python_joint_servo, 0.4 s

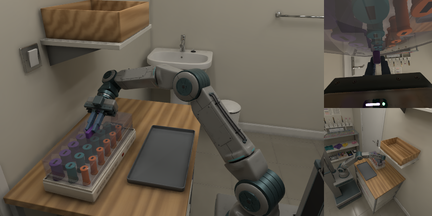R joints 35 42 15 66 48 96 67, 630 -80 973, 5 88 -47, -100 6 0, 14. Torso joints 335. Base. Camera 234 599 1450, 18 -87 -46, -98 -21 1
arm.servo_j([0.605, 0.731, 0.266, 1.156, 0.833, 1.682, 1.173])
arm.gripper.move(0.014)
torso.move(0.335)
base.move(0.000, 0.000, 0.000)

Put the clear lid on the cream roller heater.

arm.servo_j([0.605, 0.736, 0.265, 1.165, 0.831, 1.673, 1.161])
arm.gripper.move(0.007)
